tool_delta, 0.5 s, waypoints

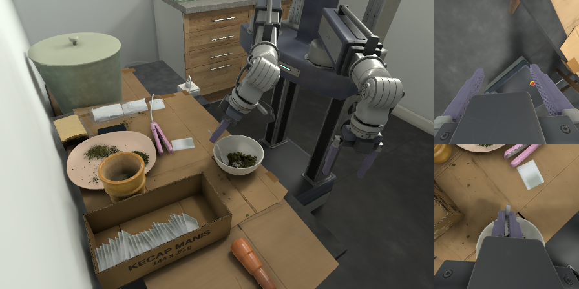R 11 493 611, -43 89 13, 29 0 96, 5. L 356 519 512, 0 100 0, -99 0 10, 80. Camera 608, 2 65 76, 100 -4 0

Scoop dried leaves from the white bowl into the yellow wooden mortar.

R498500504500501500501 L500500505
